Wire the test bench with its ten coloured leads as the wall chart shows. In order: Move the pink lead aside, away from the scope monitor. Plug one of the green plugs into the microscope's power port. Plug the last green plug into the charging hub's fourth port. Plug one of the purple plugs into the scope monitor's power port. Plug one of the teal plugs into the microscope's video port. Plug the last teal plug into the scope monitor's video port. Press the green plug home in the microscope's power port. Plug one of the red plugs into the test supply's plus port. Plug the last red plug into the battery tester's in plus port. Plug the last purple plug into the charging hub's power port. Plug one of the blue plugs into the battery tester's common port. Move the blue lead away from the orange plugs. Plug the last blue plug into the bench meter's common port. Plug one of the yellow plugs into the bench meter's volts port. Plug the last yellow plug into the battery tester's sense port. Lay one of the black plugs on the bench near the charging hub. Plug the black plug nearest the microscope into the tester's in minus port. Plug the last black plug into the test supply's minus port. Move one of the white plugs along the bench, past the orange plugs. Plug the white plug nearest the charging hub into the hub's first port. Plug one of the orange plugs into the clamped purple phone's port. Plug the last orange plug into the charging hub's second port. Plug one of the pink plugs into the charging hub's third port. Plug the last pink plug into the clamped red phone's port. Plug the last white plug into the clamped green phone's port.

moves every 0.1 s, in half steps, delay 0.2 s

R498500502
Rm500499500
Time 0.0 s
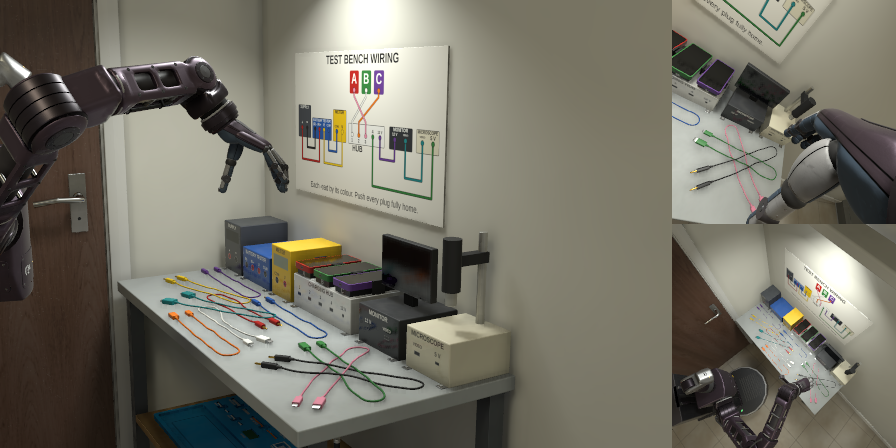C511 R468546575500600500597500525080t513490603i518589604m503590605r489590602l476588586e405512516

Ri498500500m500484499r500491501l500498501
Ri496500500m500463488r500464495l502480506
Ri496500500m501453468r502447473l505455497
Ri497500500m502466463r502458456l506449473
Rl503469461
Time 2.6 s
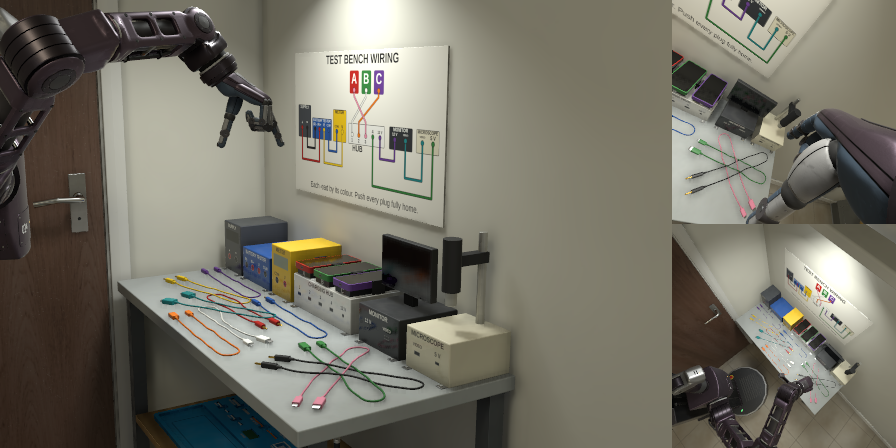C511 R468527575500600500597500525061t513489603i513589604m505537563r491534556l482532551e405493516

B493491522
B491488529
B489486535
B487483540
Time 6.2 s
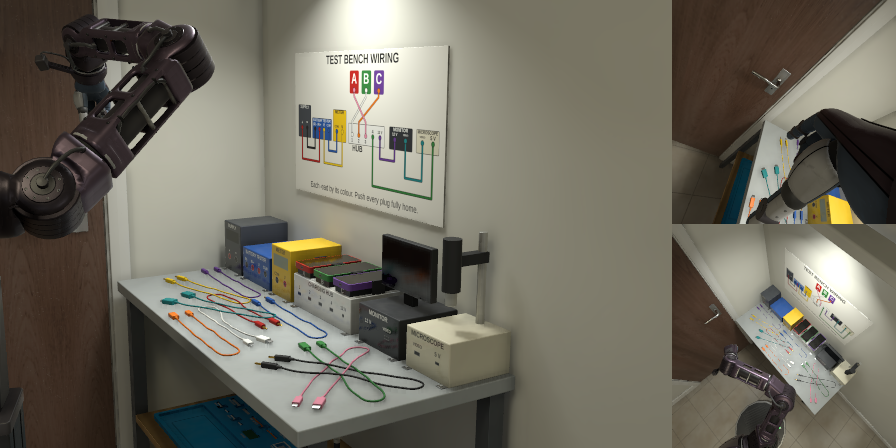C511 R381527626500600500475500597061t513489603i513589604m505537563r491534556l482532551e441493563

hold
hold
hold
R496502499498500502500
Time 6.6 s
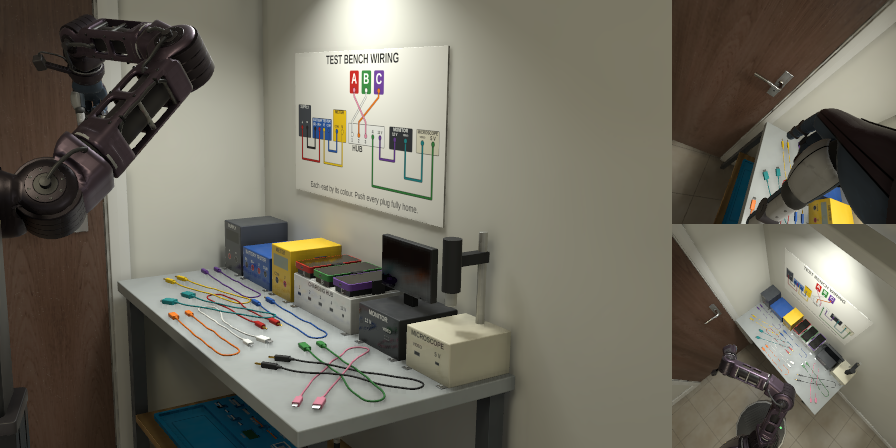C511 R380527626500600500474500596061t513489603i513589604m505537563r491534556l482532551e441493563

R491510497497500505500
R483518497493500509500
R475528494490502516500
R468536493485502521500e508528521
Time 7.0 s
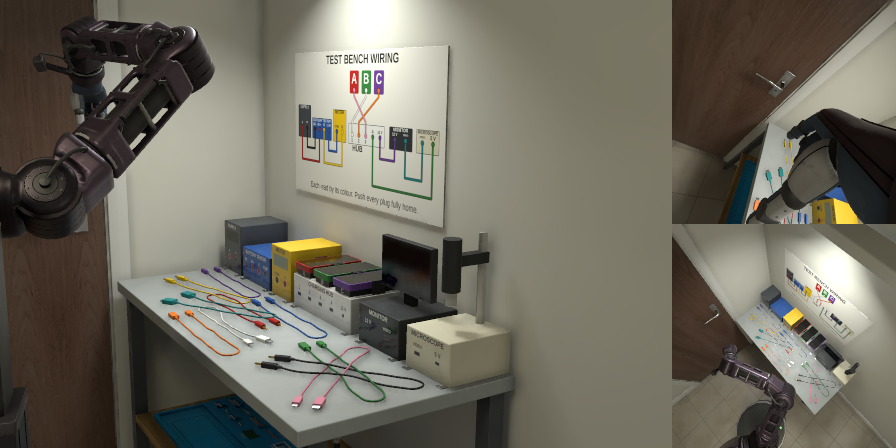C511 R379528626498600498474501596061t513489603i513589604m505537563r491534556l482532551e441494564

R466544492480504526500e511538527
R462548490477506530500e511542527
R457554485473508535500e513548526
R454556481468512540500e515556528
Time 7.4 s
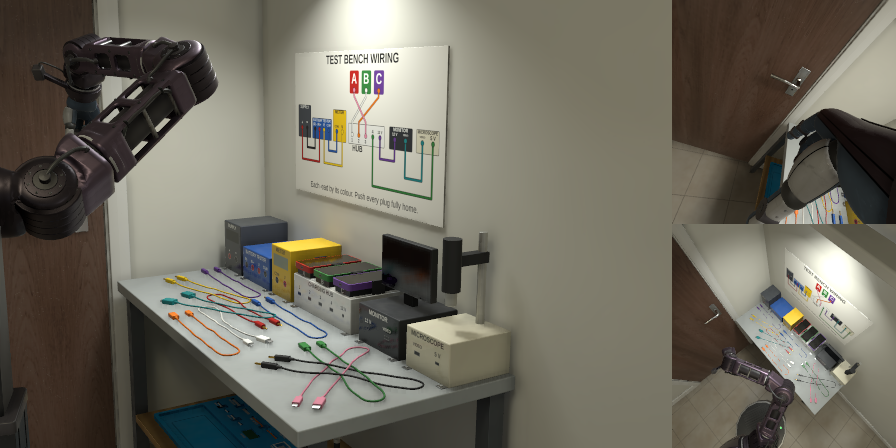C511 R373536624482597487475509596061t513489603i513589604m505537563r491534556l482532551e442499568

R454556477463514543500e518562525
R456556477459518545500e520568523
R459554474453522548500e522576521
R463546474449526549500e525578514
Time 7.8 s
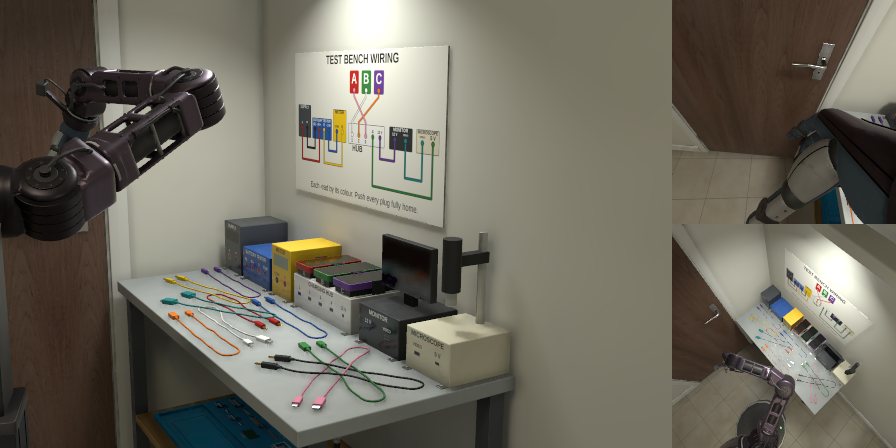C511 R363547619454583467479526594061t513489603i513589604m505537563r491534556l482532551e444509574

R463538476444530552500e524582510
R461520482441534557500e519578507
R450492490440534563500e513576506
R434448505437534573500e492570515
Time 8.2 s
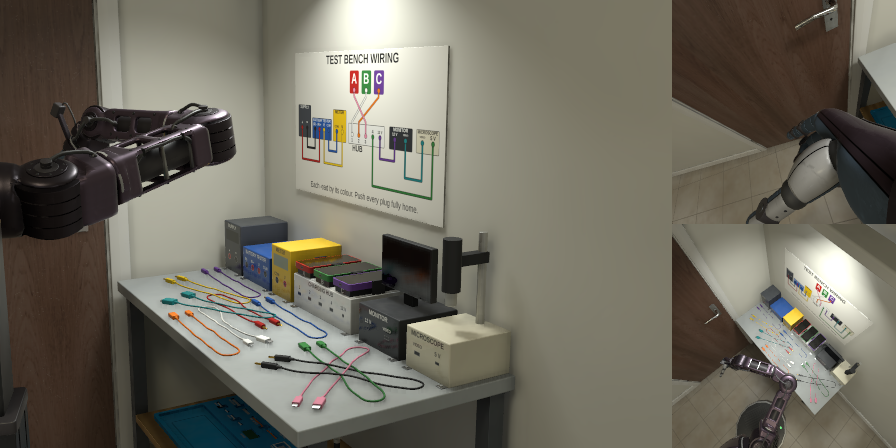C511 R354555614423545455483553583061t513489603i513589604m505537563r491534556l482532551e448525577

R422400519435532586500e476568524
R425358535435528596500
R443336548434524602500e445568534
R476336563429520605500e433574534
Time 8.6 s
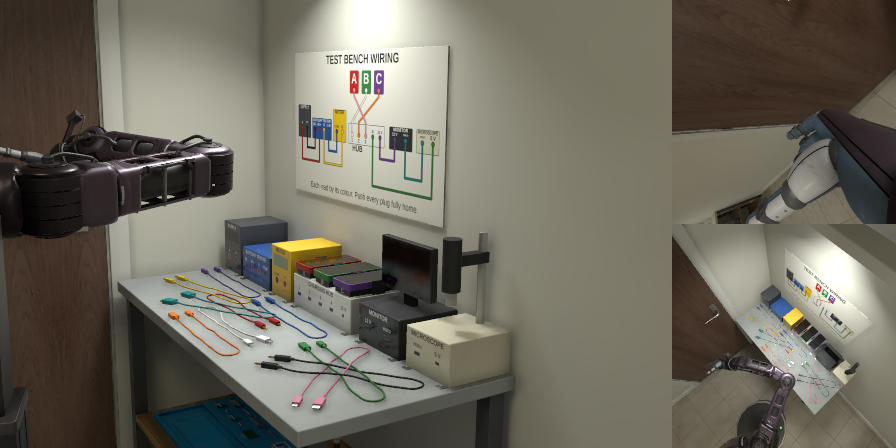C511 R342543616407489466469572562061t513489603i513589604m505537563r491534556l482532551e447539580

R515352579421518611500e429582526
R553382597415516612500
R586422611411512612500
R612464621409510613500
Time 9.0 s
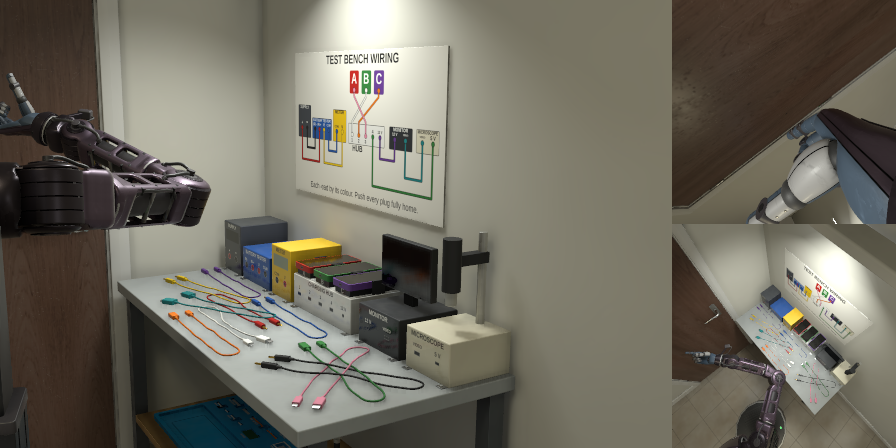C511 R339506633448416512421553531061t513489603i513589604m505537563r491534556l482532551e434553587

R632506624411510610500
R647542613416512605500e439570488
R661572601422516600500e447562485
R668594581428520591500e461552482
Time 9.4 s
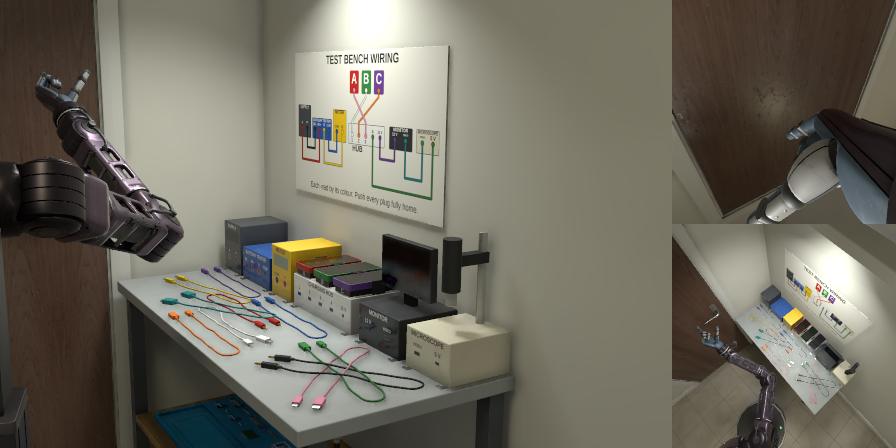C511 R365501660516429568402497520061t513489603i513589604m505537563r491534556l482532551e421568587

R674612558435524586500e473544482
R674624536443528583500e483540481
R667634514449530580500e489536482
R651638495452530575500e493532481
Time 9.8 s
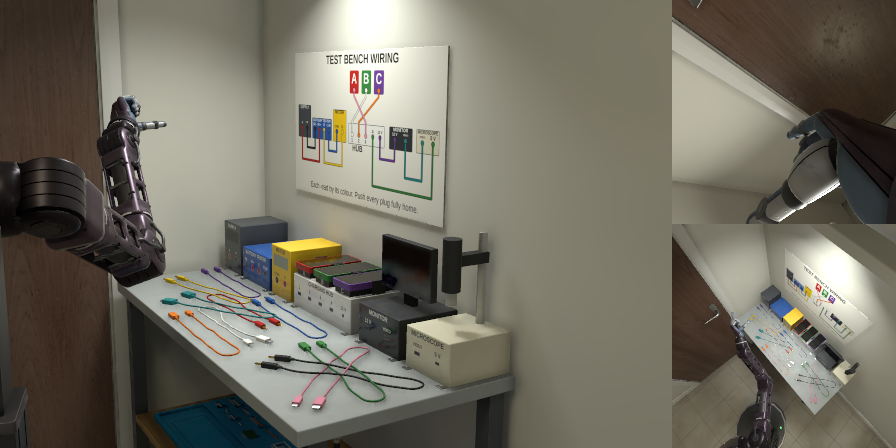C511 R397520676551485585419458541061t513489603i513589604m505537563r491534556l482532551e414579584

R636640479455530570500e495528483
R616636466458528566500e495524483
R595632460462528563500
R574620455467526556500
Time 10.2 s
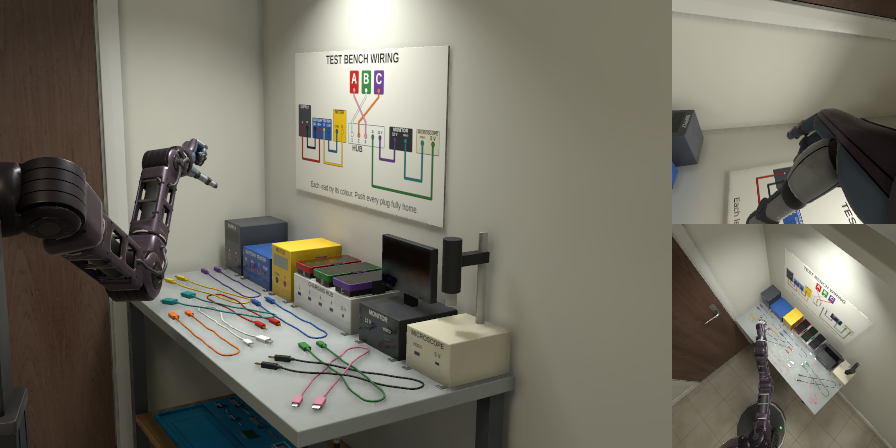C511 R433555676558550565463445575061t513489603i513589604m505537563r491534556l482532551e414587579

R559610452472522549500
R547594452475520543500e498518488
R535576458480518536500e495512493
R526564463483514529500e497510492
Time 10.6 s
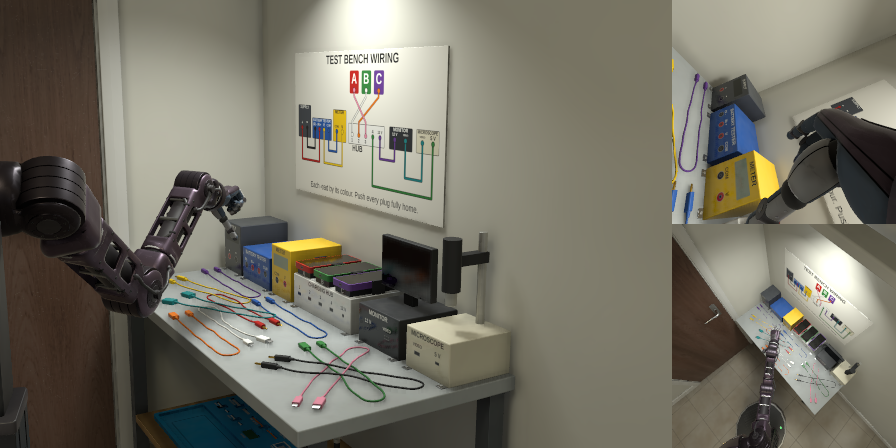C511 R448581666541581542496456590061t513489603i513589604m505537563r491534556l482532551e414592575

R517548469488510522500
R510532476490508516500
R506518485493506509500
hold
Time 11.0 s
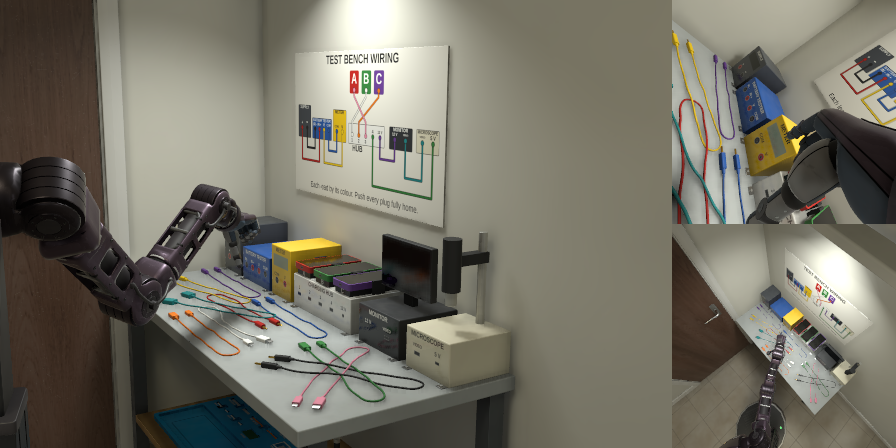C511 R453594659526592529512467594061t513489603i513589604m505537563r491534556l482532551e413594573

hold
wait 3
R498496498
R497496496
R497496496
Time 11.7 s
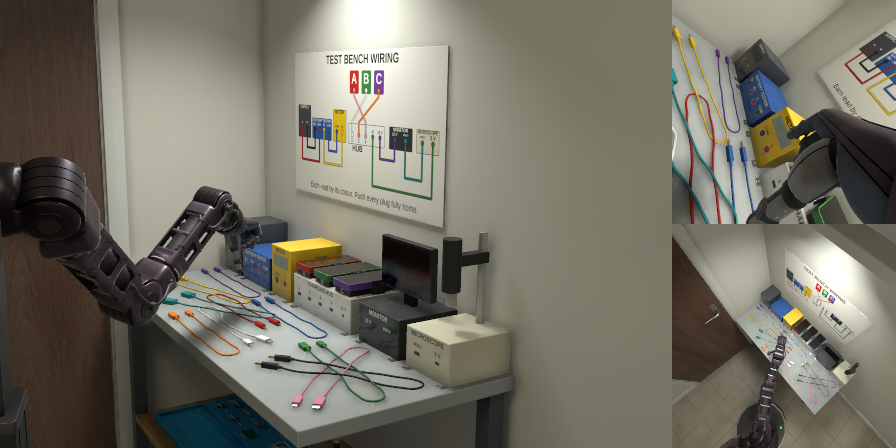C511 R454596658524593526515470594061t513489603i513589604m505537563r491534556l482532551e413594573

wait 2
R502494498502500500500
R517478493506508501500e497492507
R548450482512522502500e489482518
R579424462519536505500e483470529
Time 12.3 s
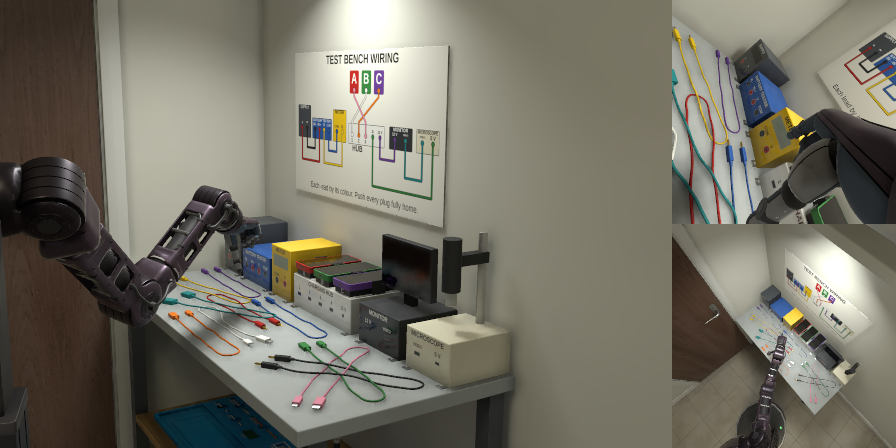C511 R454595657524593527515469594061t513489603i513589604m505537563r491534556l482532551e413594573

R604414434524552508500e478458536
R619422401523564514500e470446541
R620452368518574523500e467438544
R601494343510578533500e465430544
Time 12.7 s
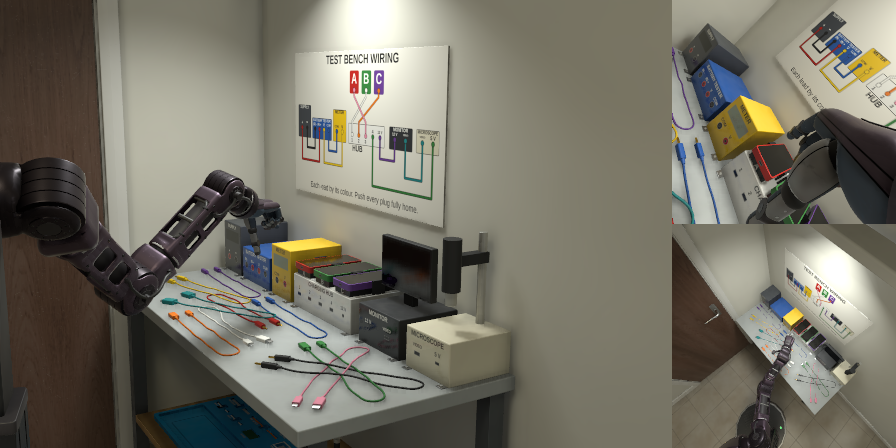C511 R466584653527591531533461586061t513489603i513589604m505537563r491534556l482532551e410589578

R567534334501574540500e464428539
R526566343494566546500e465430532
R491580362490554546500e468436526
R468576392487540541500e473442521
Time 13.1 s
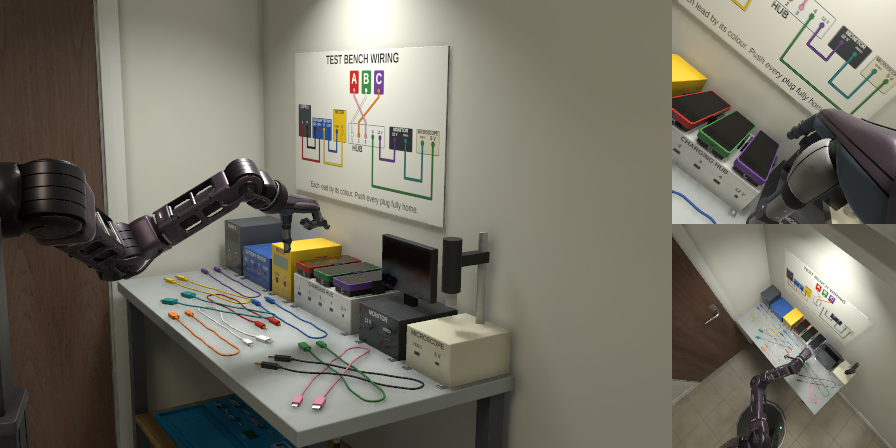C511 R490579621523594527581467548061t513489603i513589604m505537563r491534556l482532551e403575587

R461558423487528533500e480456514
R470536454490516522500e489474508
R484514478
hold
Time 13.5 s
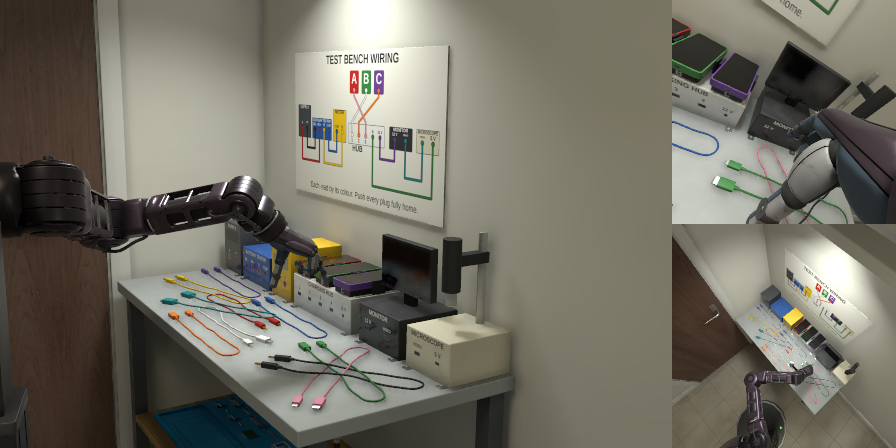C511 R485594598501599516597495522061t513489603i513589604m505537563r491534556l482532551e397564591

hold
hold
R500500500t500508501i500492501e500492502
Rt500512497i500489497e501486504
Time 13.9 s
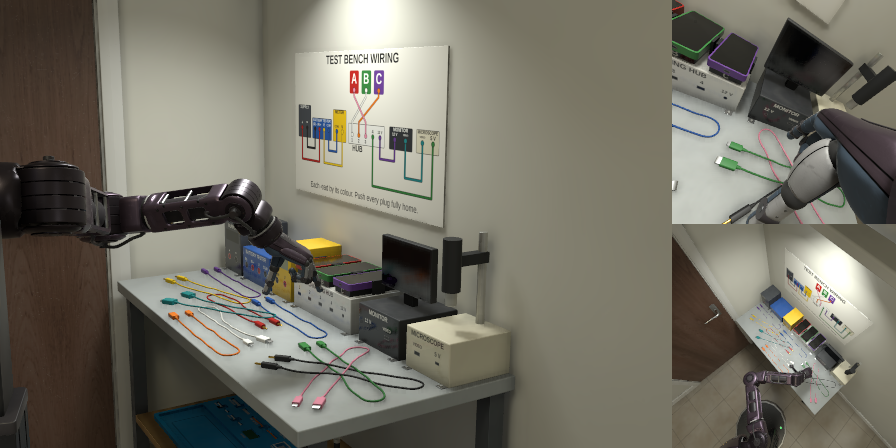C511 R483596595497599514598500520061t513489603i513589604m505537563r491534556l482532551e397563591

Rt500512494i500486490
Rt500512488i500488487
Rt500511489i500490490
Rt501511493i501490496
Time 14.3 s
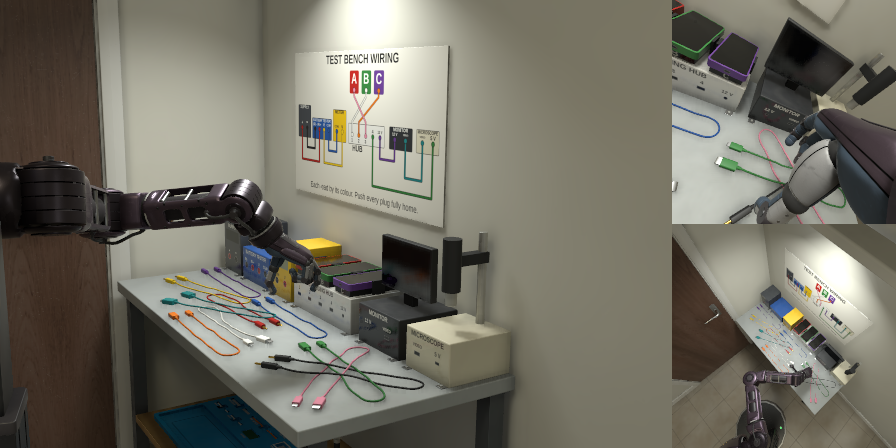C511 R484597596497599514598500520042t513501601i513575601m505537563r491534556l482532551e397561592

Rt501510497i501490499
Rt501512499i501488500
Rt501510499i501495500
Ri501495500
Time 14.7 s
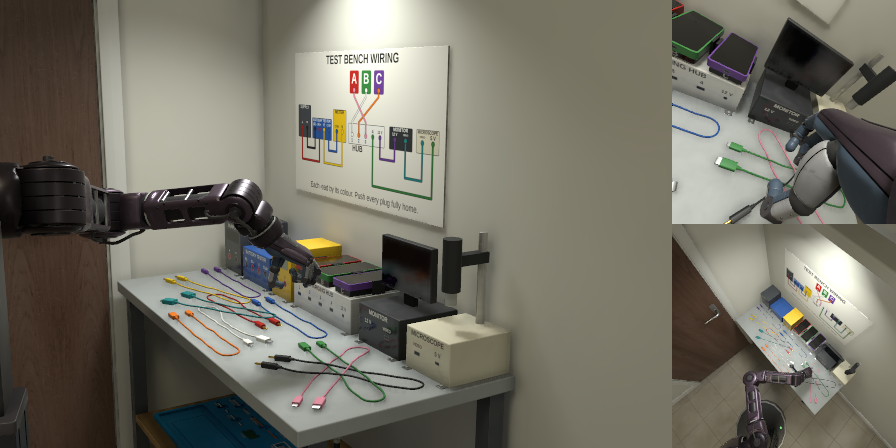C511 R484597596497599514598500520019t514516591i514560591m505537563r491534556l482532551e397561592

Rt500504500
Rt499495500i500495499r500500499l500500499
Rt500505497i502488495m500500498r500500498l500500498
Rt500501499i500499499m500500499r500500499l500501500
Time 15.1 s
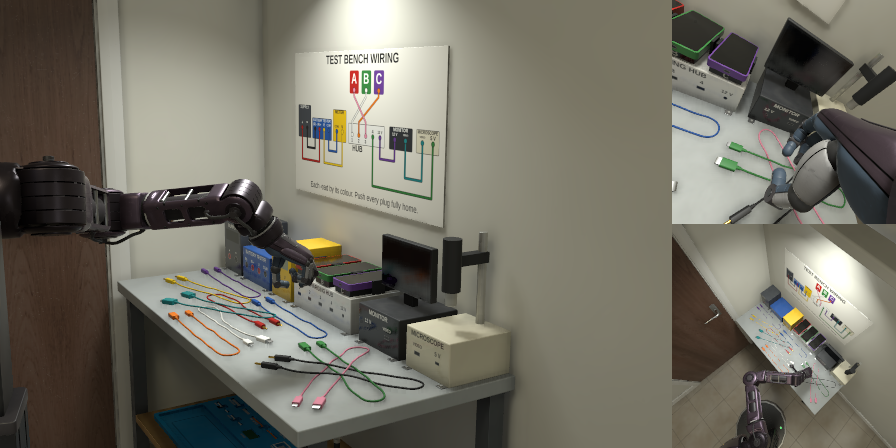C511 R484597596497599514598500520007t514525591i515554592m505537562r491534556l482532550e397561592

R505506491498506500500t501509497i501493497m500500499r500500499l500501499
R516520477496516499500t501499502i499506503m500500501r500500501l500500501
R525530467496524499500t500498502
R528534463496526499500
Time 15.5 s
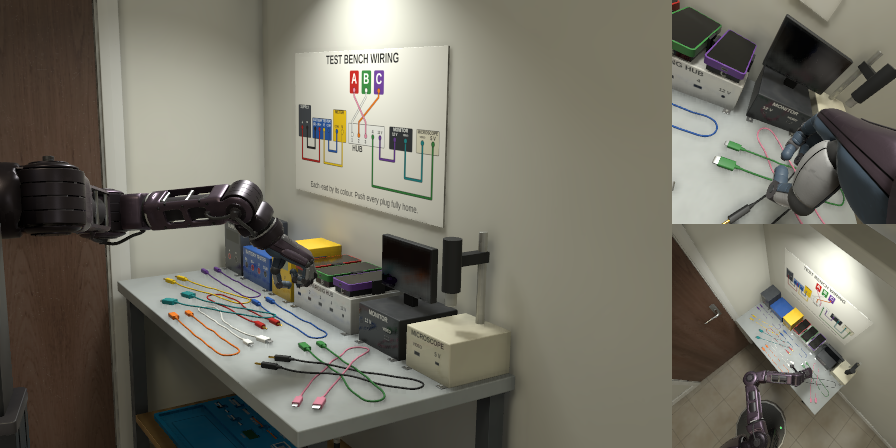C511 R484598595497599513599500517000t515529588i516547589m505537561r492534555l482533549e397561592

R528534463494526499500
R526534463494526499500
R527534465494526501500
R528534463494526501500
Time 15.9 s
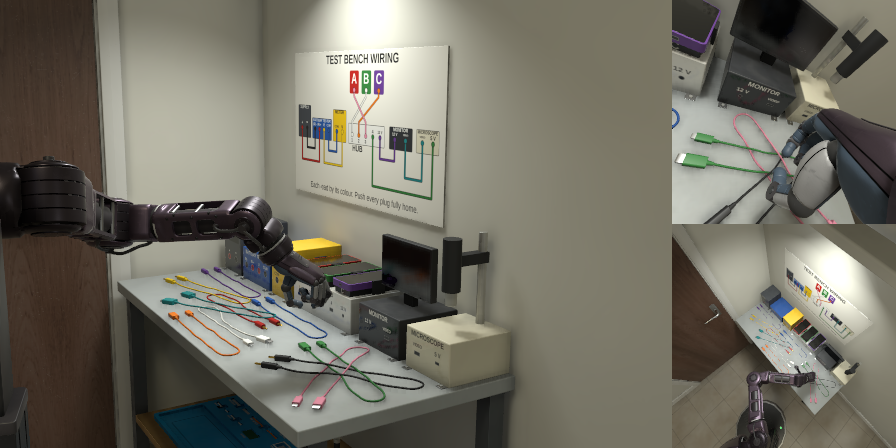C511 R491605587500600509600500498006t514526591i515553592m505537562r492533556l482533550e401565591

R529532465494526499500
R528532463494526499500
R528534463494526501500
R528534463496526501500
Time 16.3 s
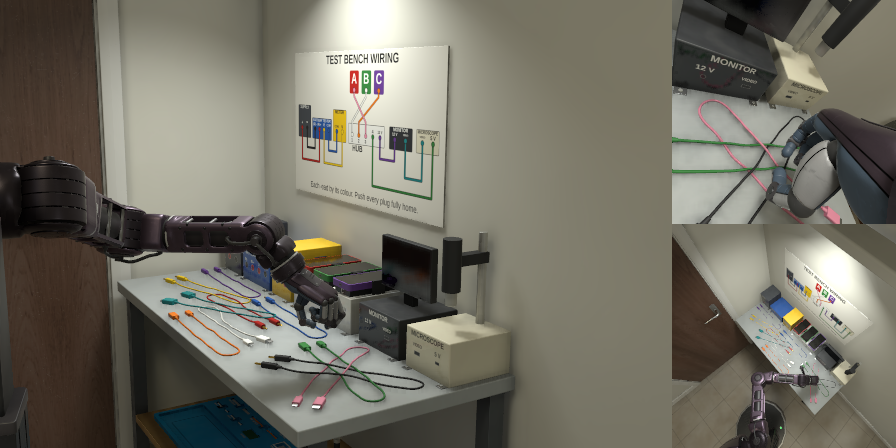C511 R496611581501600505598500482006t514526591i515553592m505537562r492533556l482533550e406569590

R528534463496524501500
R528534463494524501500
R522526472496520501500
R510510486498510500500
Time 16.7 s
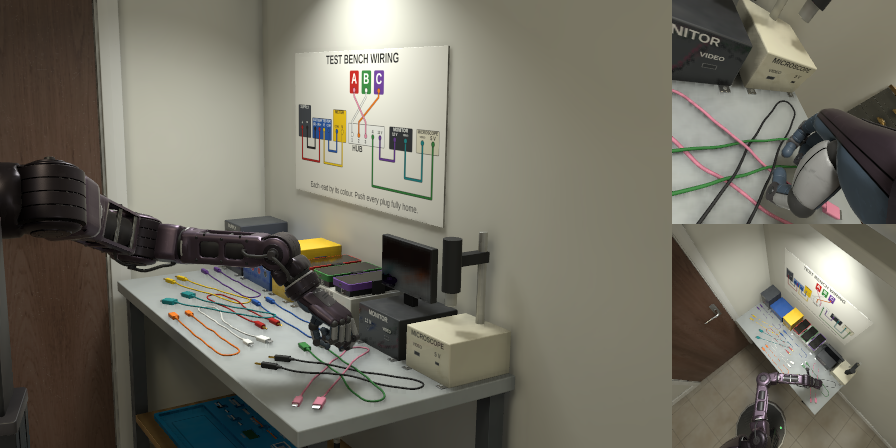C511 R503620573500600501593500462006t514526591i515553592m505537562r492533556l482533550e413572588

hold
R498498498
hold
hold
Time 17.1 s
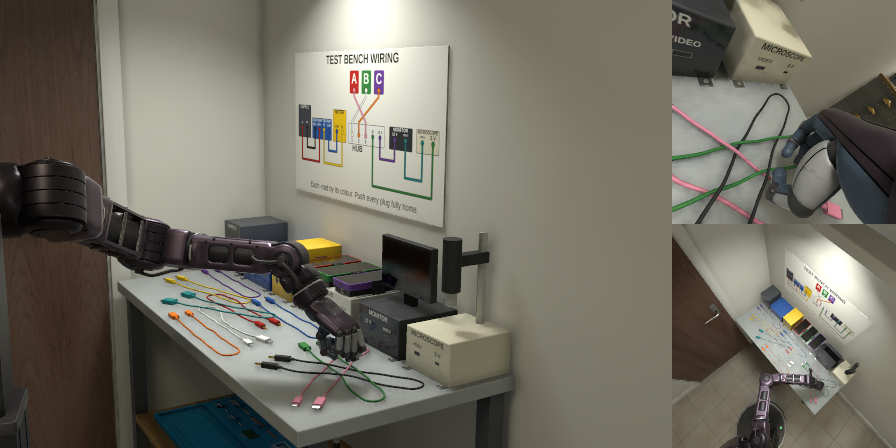C511 R506622570500600500590500456006t514526591i515553592m505537562r492533556l482533550e417574586

hold
hold
R498500500
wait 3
Rt500499501i499501502
Rt500494507i498508509
Rt500481513i497522513
Rt500473512i498530509
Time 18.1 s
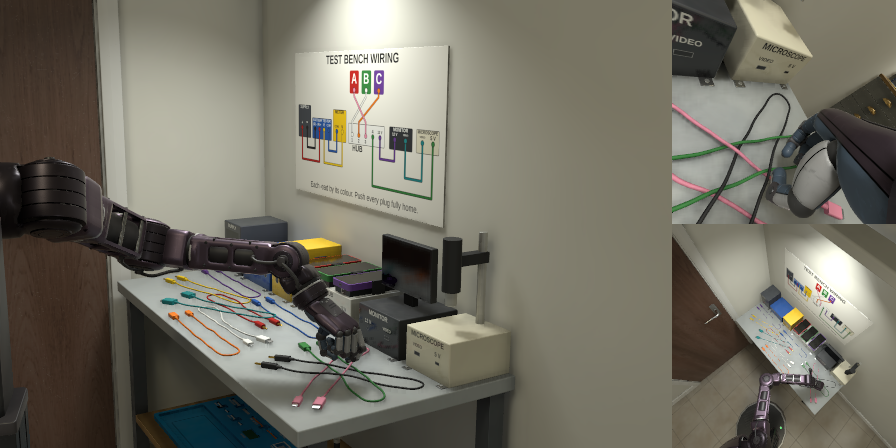C511 R506623570500600500590500456007t514526591i515553592m505537562r492533556l482533550e417574586

Rt499471505i500525502
Rt498482500i501514499
Rt499491498
Rt499497499
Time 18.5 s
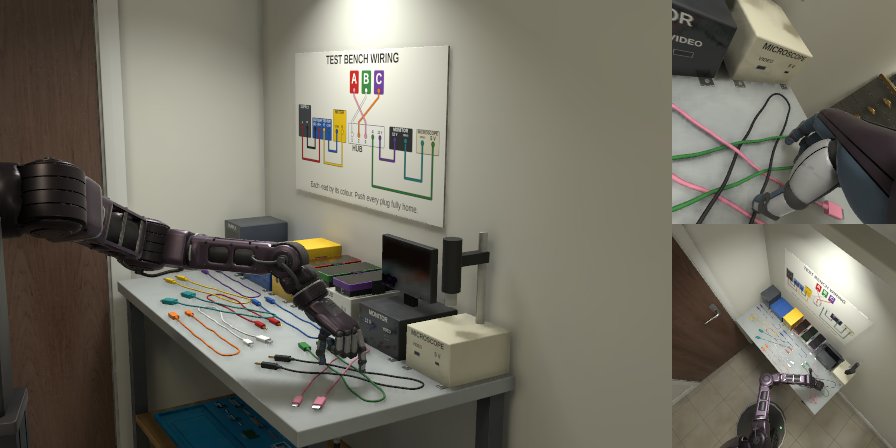C511 R506623570500600500590500456049t514498605i512584605m505537562r492533556l482533550e417574586

hold
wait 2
R500500500502502500500t500514501i500490501
R501498504504502499500t500516501i500488501
R501498506504502497500t500514500i500488500
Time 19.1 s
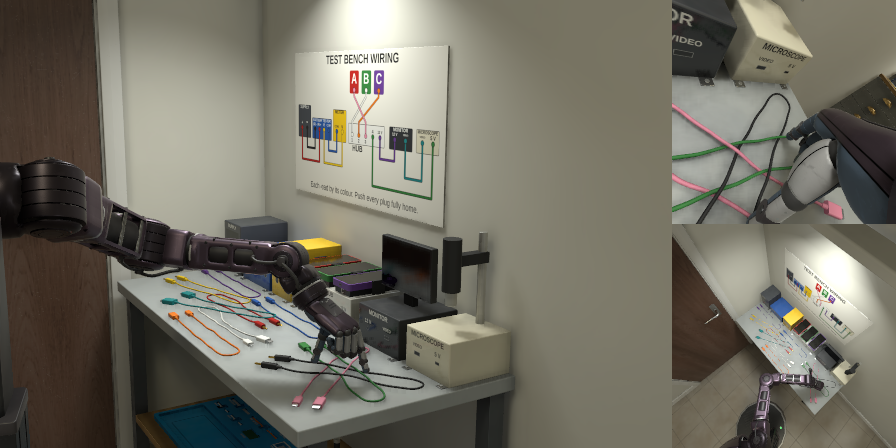C511 R506623570500600500590500456060t512489603i513587604m505537562r492533556l482533550e417574586

R501498506504502497500t500512500i500490500
R501498506504502497500t500514500i500488500
R501498506504504497500t500514500i500488500
R501498508504502497500t500510500i500488500
